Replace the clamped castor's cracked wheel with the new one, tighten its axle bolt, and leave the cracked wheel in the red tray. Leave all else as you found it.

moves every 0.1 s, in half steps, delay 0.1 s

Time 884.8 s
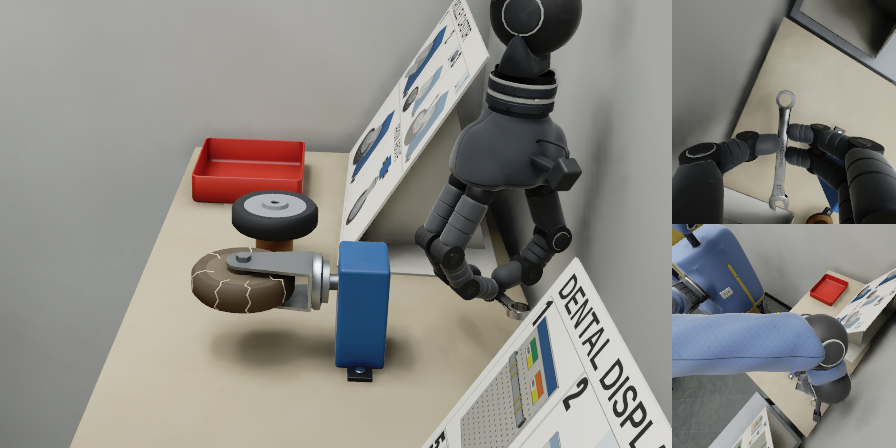C523 R543595455495600498408494460005t500484659i515512660m485512660e460487391

R449440486500520500500e468476469
R423468478501528502500e464488437
R404486473501536502500t500505497i500496498m500496498
R392494472501540502500
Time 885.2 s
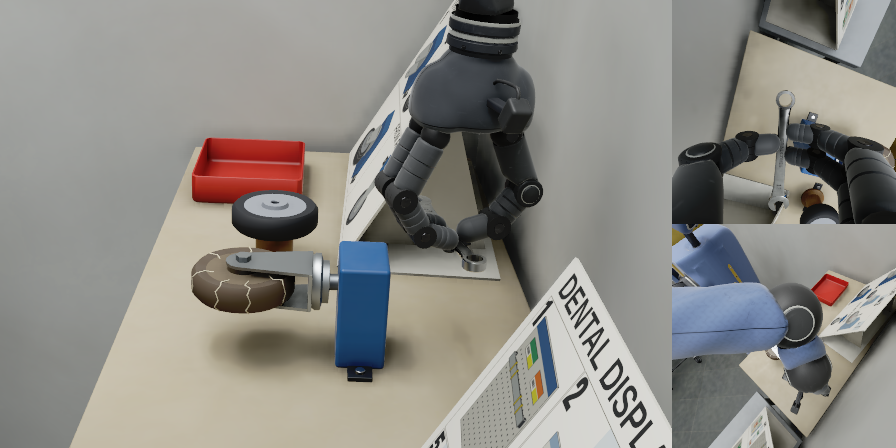C523 R530584451495600499403495477005t500484659i515511660m485512660e451480384

R391496470500540503500e448496419
R391498473500540503500t500506496i500495497m500494497e438484432
R389496474500542503500e440496425
R388498470501542502500e445514416
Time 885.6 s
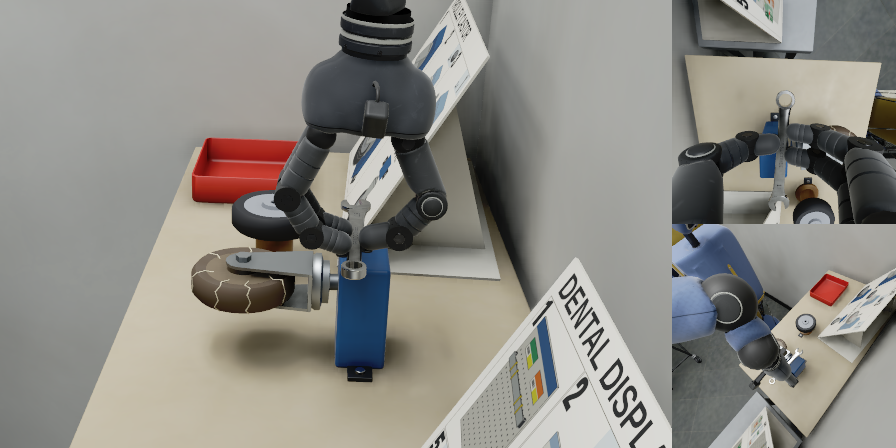C523 R507584445495600501400495507005t500484659i515511660m485512660e439478366

R390500468502542503500t500507496i500494497e447522415
R391498470502542503500e448524419
R391498473500540503500e446524423
R391498473500540503500e444526427
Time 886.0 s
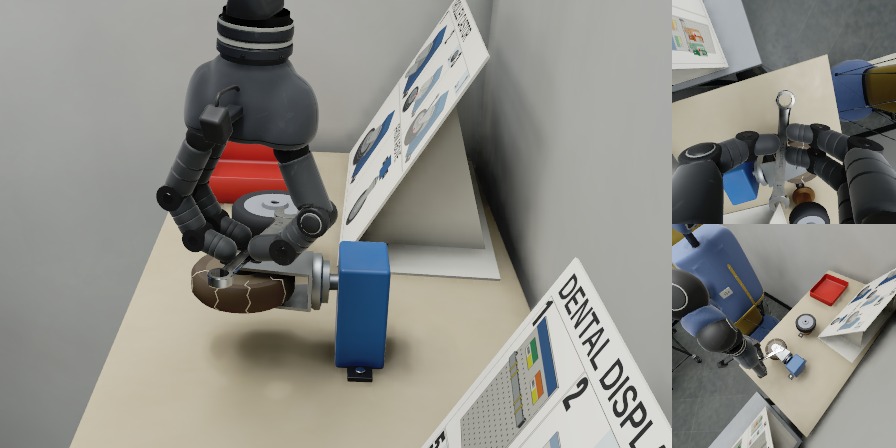C523 R484583438496600503407495537005t500484659i515511660m485512660e426481347

R394502473500542503500e444530430
R412516477501540504500e458534439
R435528484501536504500e475534451
R461534492500526503500e491528469
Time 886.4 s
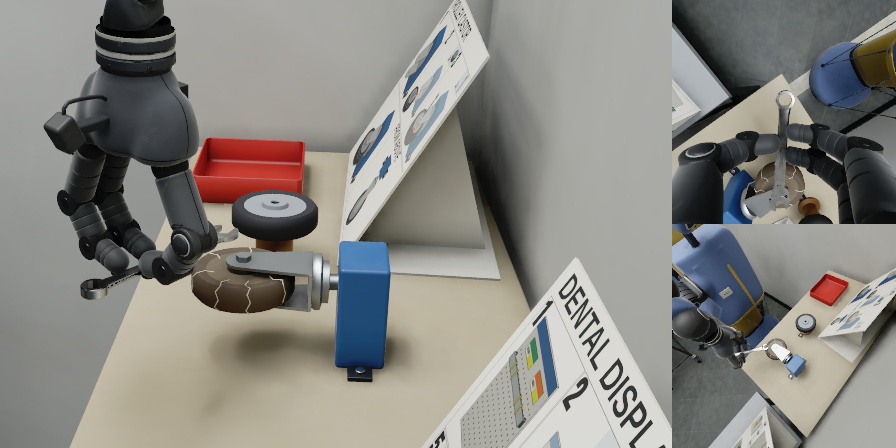C523 R464586432497600505422495563005t500484659i515511660m485512660e414486333

R483530498501518502500
R494516502
hold
hold
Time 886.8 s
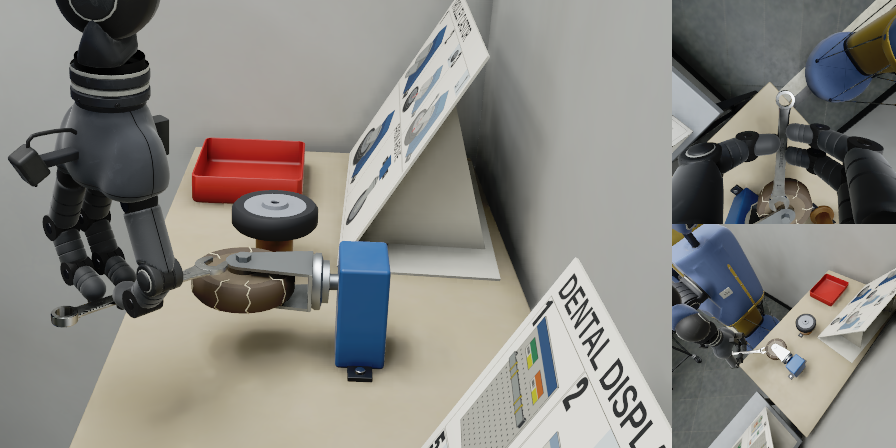C523 R461592431497600506430494571005t500484659i515511660m485512660e413491329

hold
hold
R498498501
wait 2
R503498510497502500500
R507500520496502498500
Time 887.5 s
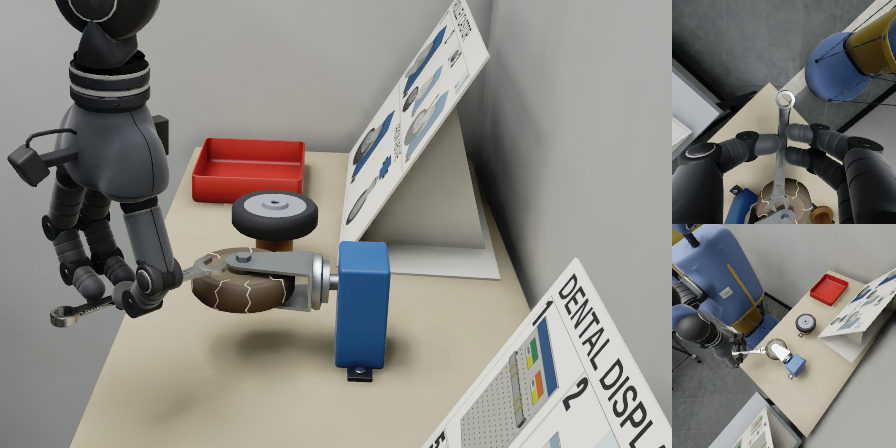C523 R461592431497600506430494571005t500484659i515511660m485512660e413491329

R512502529
R512504529498502497500
R510504523498502497500
R508504517
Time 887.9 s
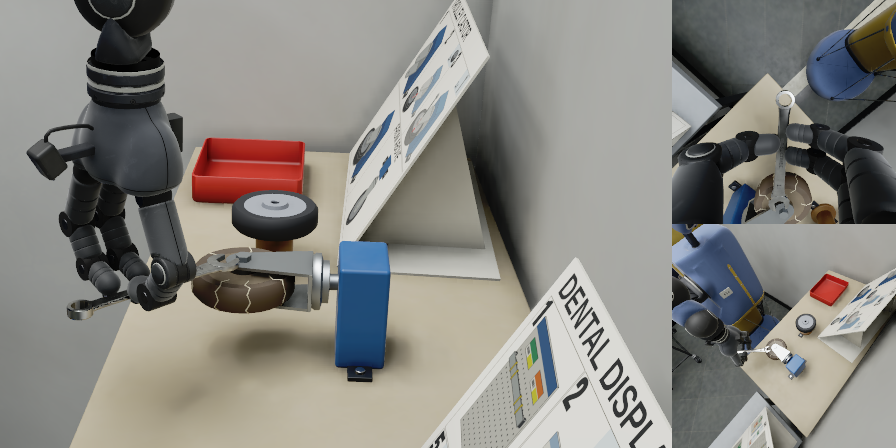C523 R463593436498600503431496572005t500484659i515511660m485512660e419488335

R504504512
R502504509
R503502510
R505498514e507496510
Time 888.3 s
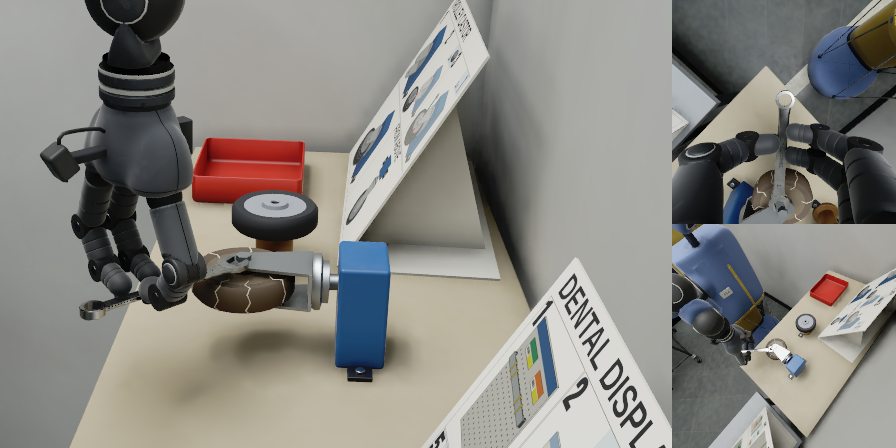C523 R465594438498600503431497572005t500484659i515511660m485512660e422488338

R508496517e507494512
R506496518t500505497i500496497m500495497
R504498512
R500496507t500506497i500495497m500494497
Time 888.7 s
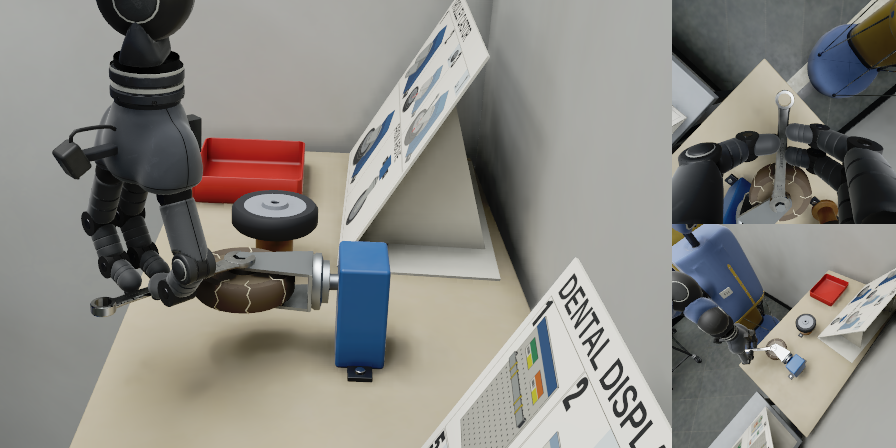C523 R467594441498600503431497572005t500484659i515511660m485512660e424486340

R499496506t500504498i500497498m500496498
hold
hold
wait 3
R506498498500490500500
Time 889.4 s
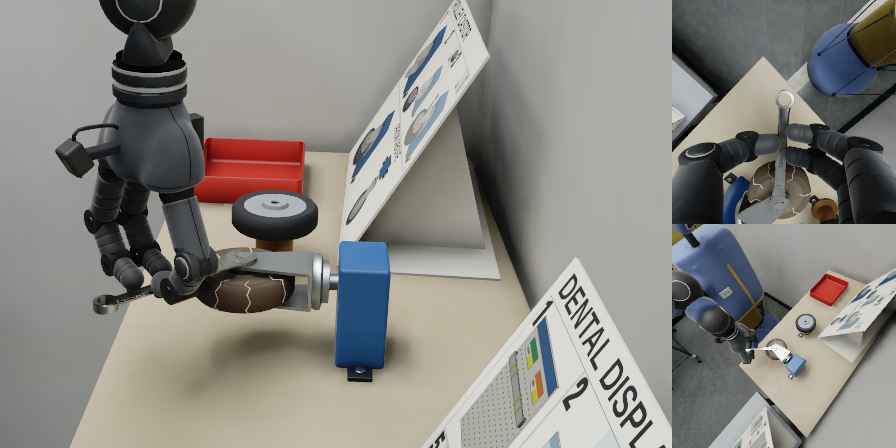C523 R467594442498600503431497572005t500484659i515511660m485512660e424486341

R514498492500480500500
R517496489500476500500
R517496489499476498500
R519498488499476498500e498502497
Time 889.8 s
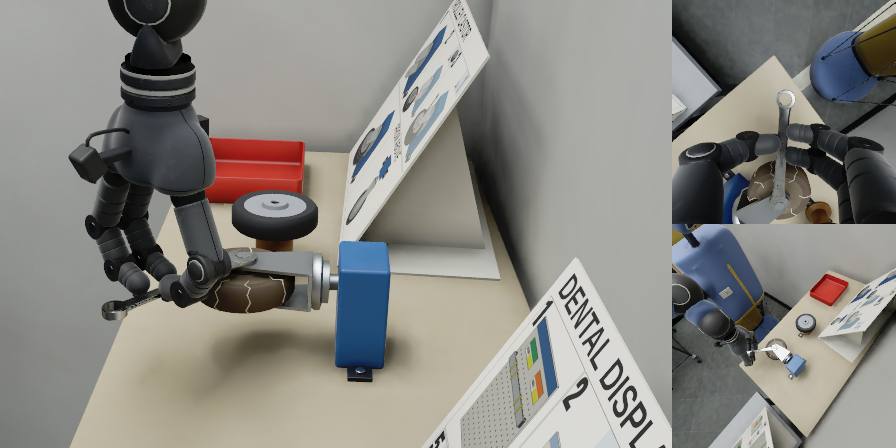C523 R469594440498600503423496564005t500485659i515513661m485512660e424487340

R521498489500476500500e496502495
R521498489502476499500e496502498
R523498490500476497500e499502498
R523496490499476498500e503502500
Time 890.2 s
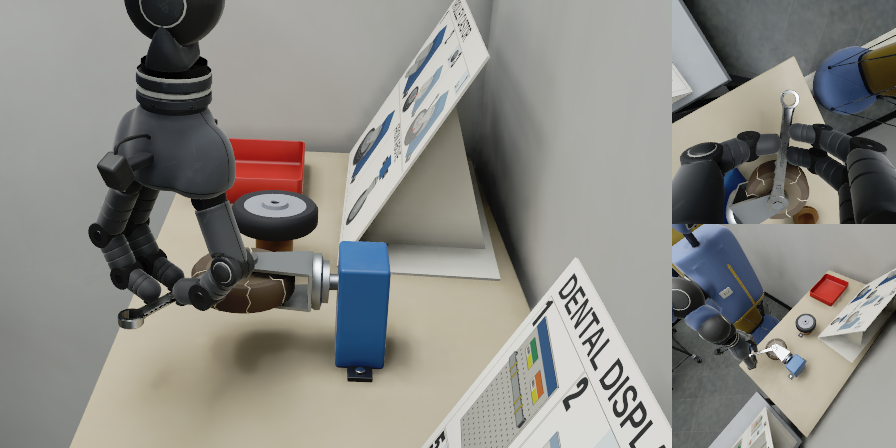C523 R472594438497600503413496549006t500485659i515514661m485513661e424486340

R522496493499476498500t500504497i500493497m500493497
R521498494499476498500i500493497
R521498494499476498500t500505497i500493497
R520496497499476498500i500493497m500493497
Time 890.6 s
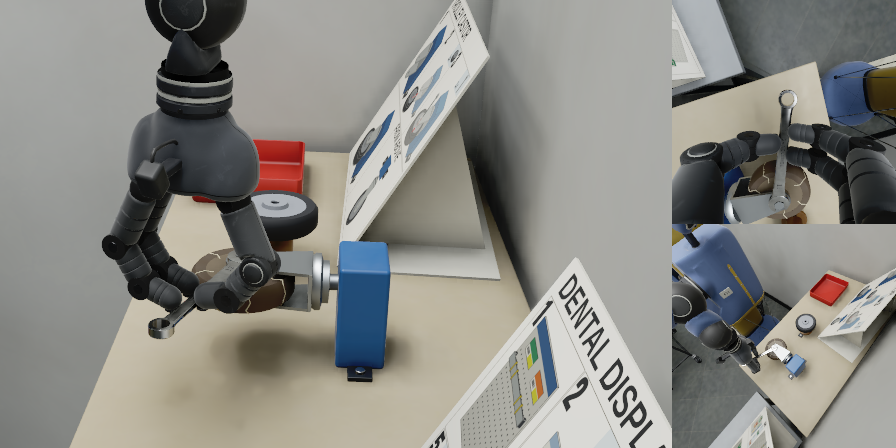C523 R477594435497600502406497533005t500485659i515513661m485513661e424486341

R520496497499476498500t500506496
R519498498500476500500i500493496m500492496
R519498498500476500500
R518498501499478498500e505496509
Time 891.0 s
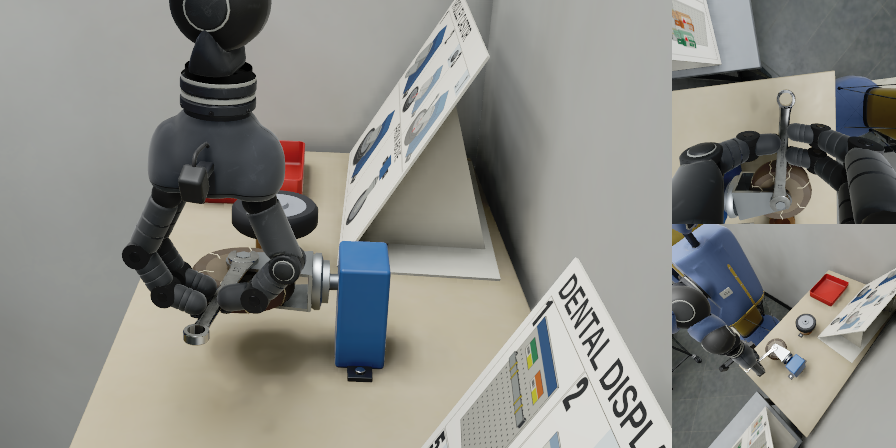C523 R481594434497600501401497515005t500485659i515512661m485512661e426486342

R518496501499480498500t500505497i500495497m500494497e505494509
R510496503499486498500e502498503
R501498502
hold
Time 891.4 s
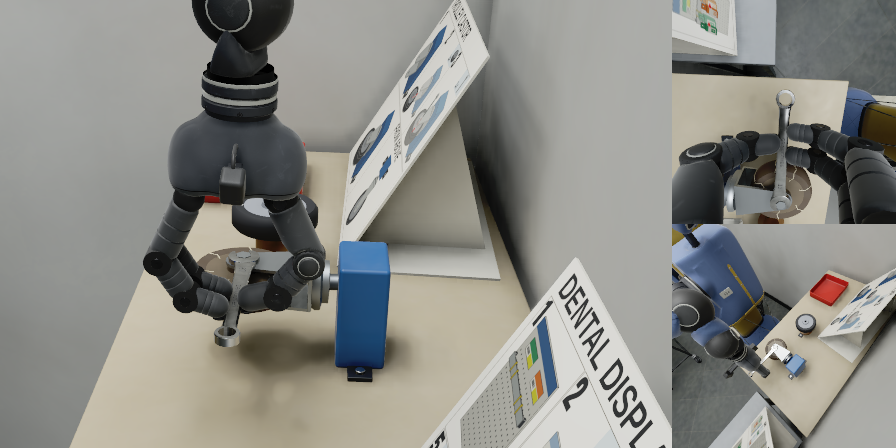C523 R485594434497600501400497500005t500484659i515512661m485512661e427485344

R498496501500502500500
Rt500506496i500494497
hold
Rt500507496m500493497
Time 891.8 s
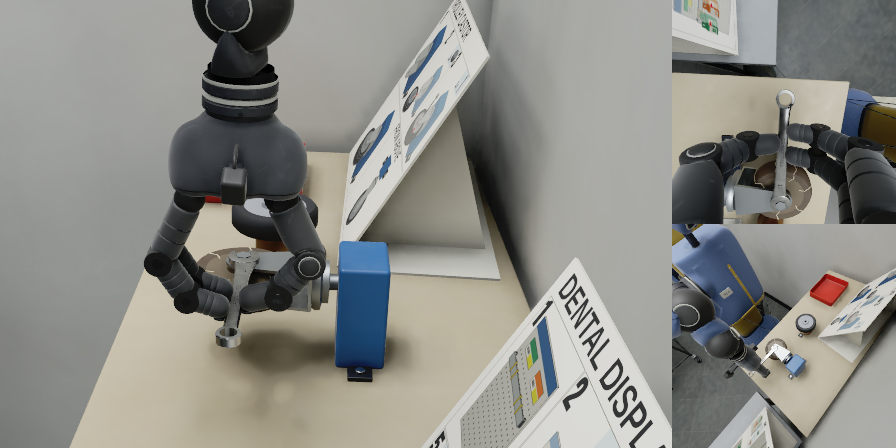C523 R485594434497600501400497501005t500484659i515512661m485512661e427485344

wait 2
R499498498
R500498493
R502494486
R504488482500502500500
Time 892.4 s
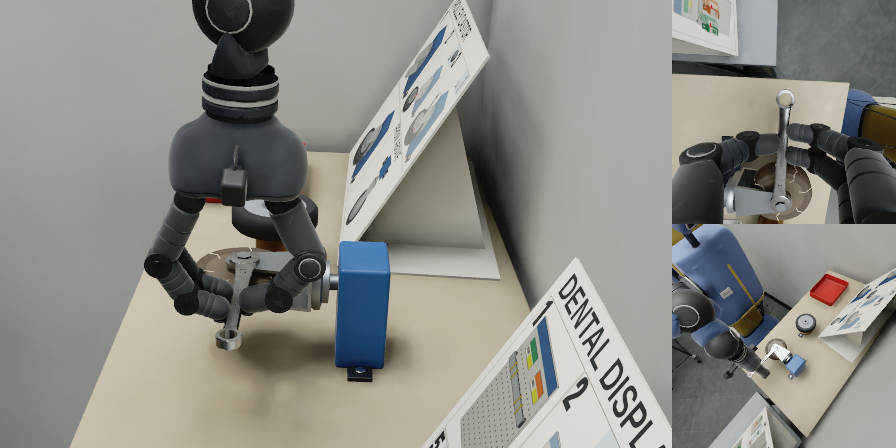C523 R485594433497600501400497501005t500484659i515512661m485512661e426485344

R507468482500512500500
R506444485500524500500
R502420493498544501500e471474502
R501408504498560501500e471462515
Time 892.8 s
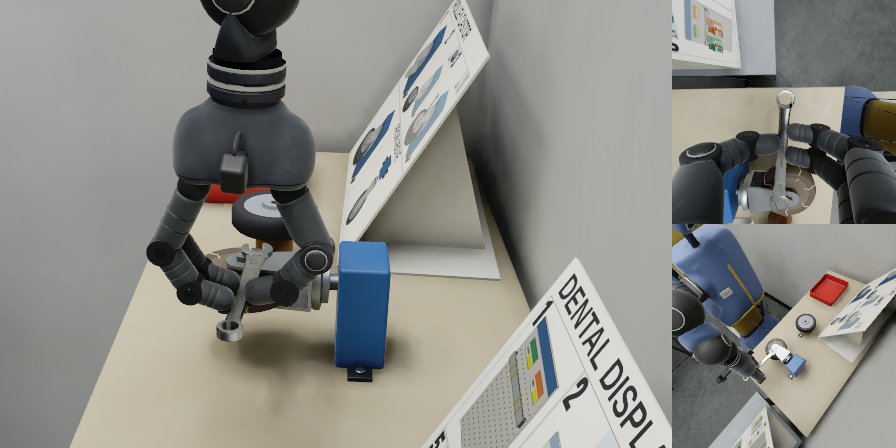C523 R487588429497600501401497510005t500484659i515512661m485512661e423485341

R505414526498570501500e472444536
R512436551498572501500e495452549
R518464579498572501500e530476555
R524486597501574502500e554494557
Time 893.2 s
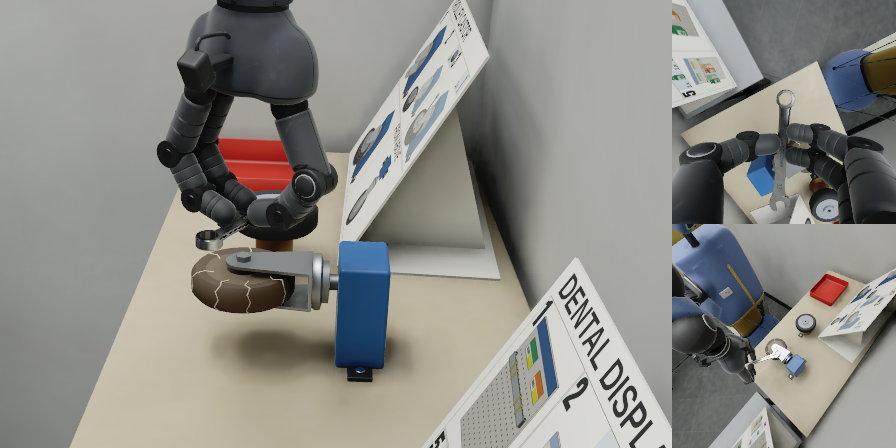C523 R488571434498600502417497556005t500484659i515512661m485512661e418474349

R530496605501574502500e562500561
R538498605502574499500e564504564
R552498597502574499500e556500570
R564498587503574500500t500505496i500496497m500495497e545490579
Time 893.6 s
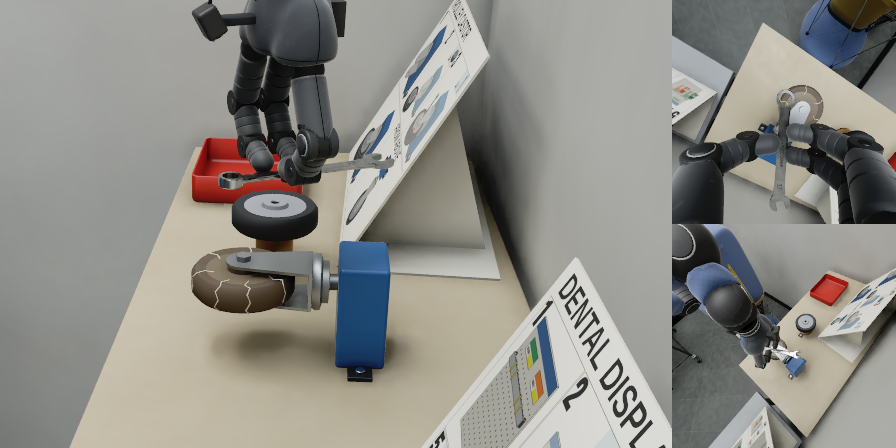C523 R495570455498600503460497591005t500484659i515512661m485512661e431472364

R572502581502576499500t500503498i500498498m500497498e550500575
R573510572502576496500e559518563
R561536559503574498500e564538544
R545560549503574498500t500504497i500497498m500496498e565552526
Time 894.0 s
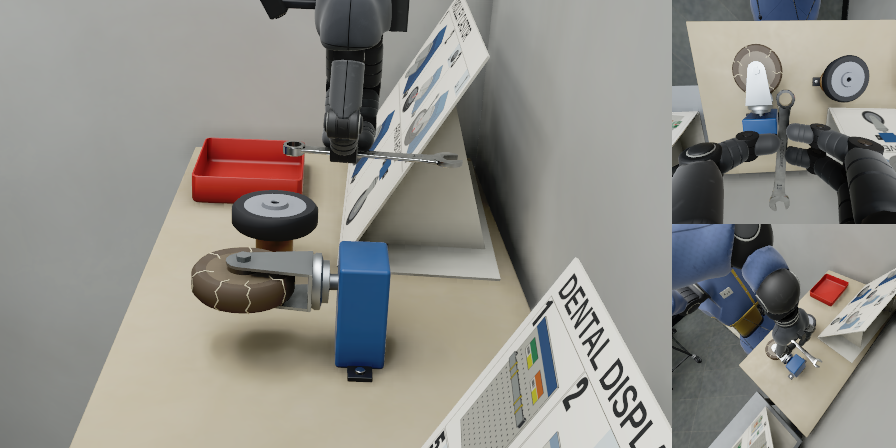C523 R510571473500600504515496599005t500484659i515512660m485512661e442472382

R529584538502574496500e565564513
R517600532502574496500t500505497i500496498m500495498e565570506
R512608529502574499500e565574506
R512608529502574499500t500506496i500495498e563574510
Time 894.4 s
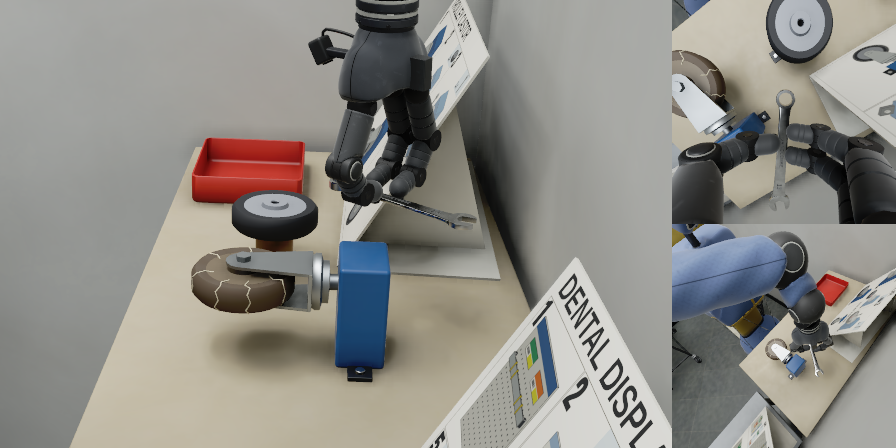C523 R518588481503600503565496576005t500484659i515512660m485512660e456483387

R509600525500566497500e554570511
R509590521500556497500t500507496m500494497e547564512
R505572514500538497500e535552506
R502550509500520497500e521536501
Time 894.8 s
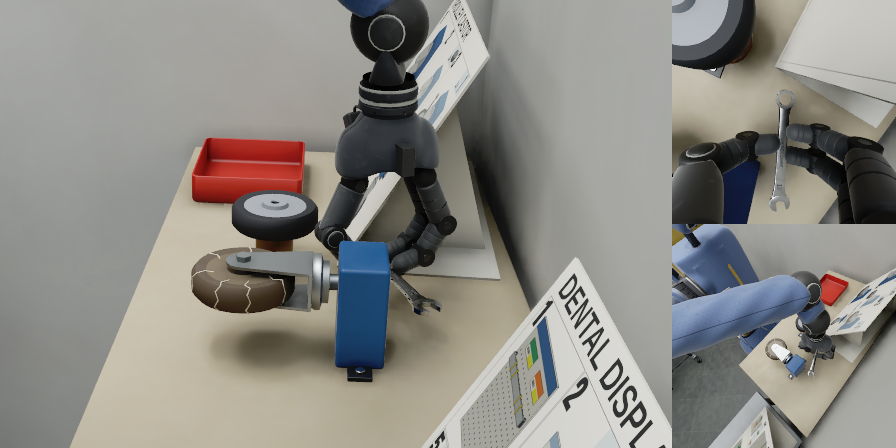C523 R521610487505600501593495535005t500484659i515512661m485512661e468498391

R498526504502508499500e512522499
R497512502t500504498i500497499m500496499
hold
hold
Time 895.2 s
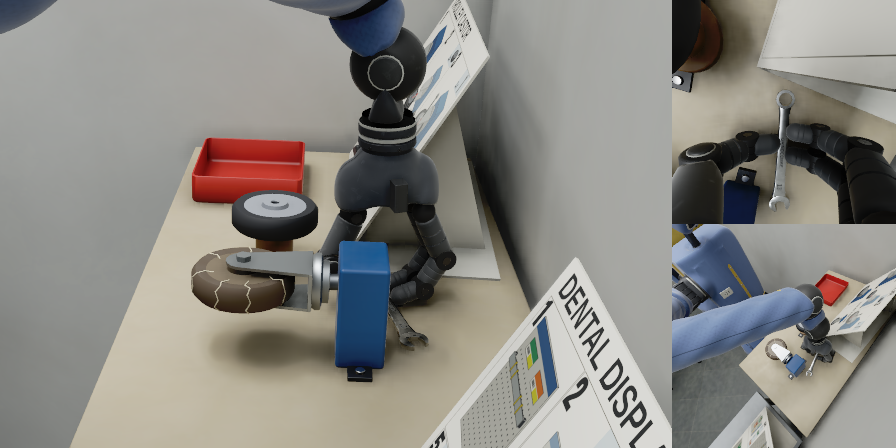C523 R522618488505600501596494526005t500484659i515512661m485512661e470502392

hold
Rt500502499i500498499m500498499
Rt500501500i500500499m500499500
Rt500498500i500502500m500502500
Rt500497500i500503500m500503500
Rt500495500i500505500m500505500
Rt500492500i500509500m500509500
Rt500492501i500509500m500509500
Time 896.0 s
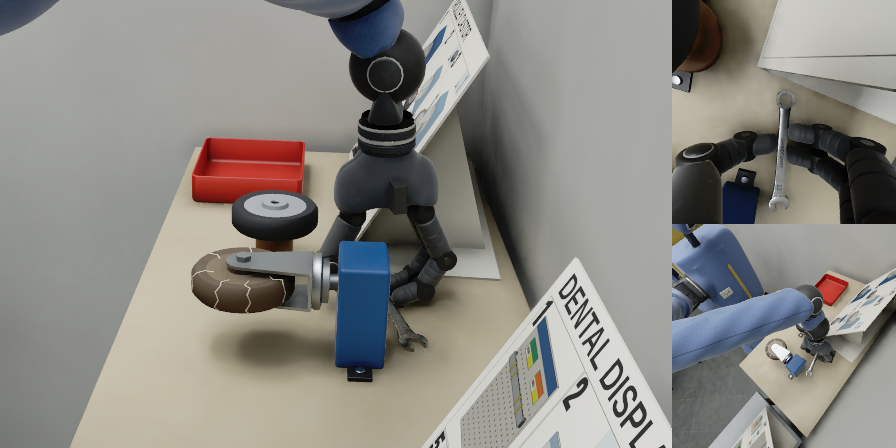C523 R522618488505600502596494527011t500481659i515514661m485514661e470502392

Rt500494501i500506500
Rm500502499
Rt500498499
hold
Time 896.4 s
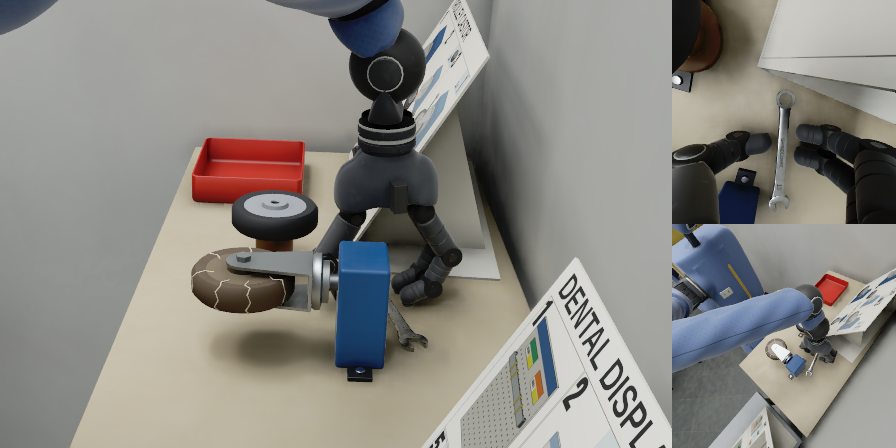C523 R522618488505600502596494527027t500473659i515523661m485522660e470502392

hold
Rt500502500i500500499
Rt500503500
hold
R498492501i500499500m500499500
R498482501t500506498i500495498m500495498
R492458496t500501500i500499500m500499500
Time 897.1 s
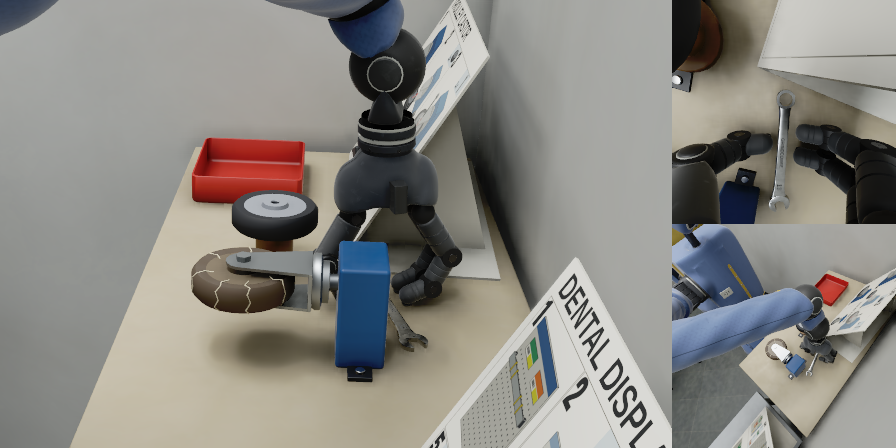C523 R522618488505600502596494527024t500476658i515522660m485522660e470502392

R483432491500502500500t500507497i500495498m500495498
R474406482498502501500t500500501i500500501m500500501e464454482
R467390477498502504500t500503499i500497499m500497499e455442481
R457392470498502504500t500498502i500501501m500502501e451446472
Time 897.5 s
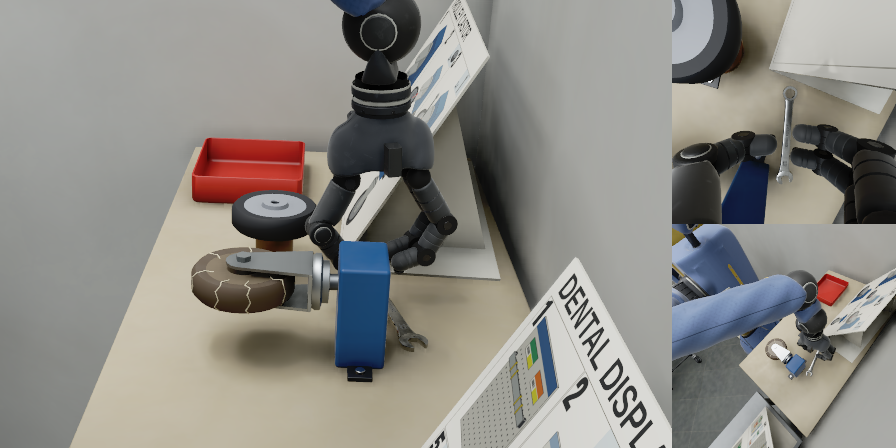C523 R520608486506600502596494526016t500480656i515519659m485518659e465495388

R447408460498504504500i500501501e451456462
R431434447498504504500m500502501e451470447
R417466438496502505500e456486430
R410494433498502507500e447486427
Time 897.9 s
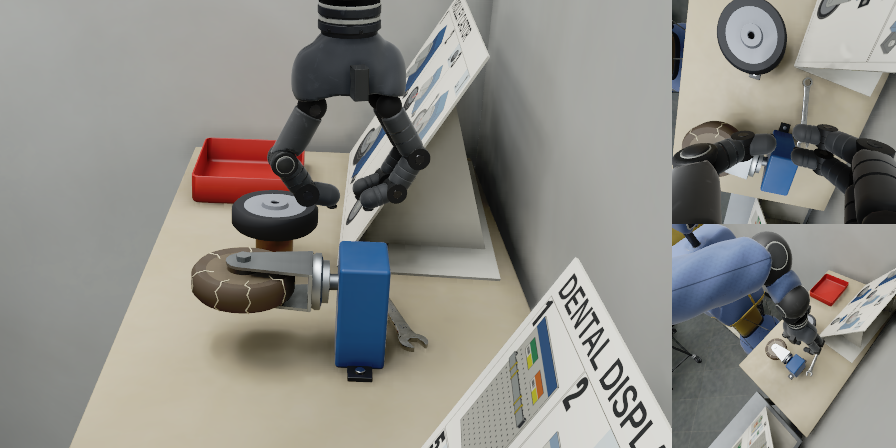C523 R507585476504600501597496524018t500479658i515519660m485520660e453485379

R410512433e428464439
R421520443498502504500e432464451
R442518461498502504500e461486462
R469516479e486506475
